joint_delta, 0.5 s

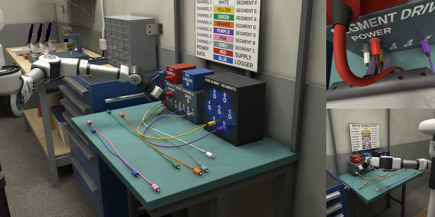R joints -78 97 103 83 107 39 -37, 849 412 51, 67 24 -70, 33 -94 -1, 14. Torso joints 604. Base. Camera 569 -1188 563, 15 94 -32, 98 -17 -4

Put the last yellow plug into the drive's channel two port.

R499499500502512494491487 B500500500
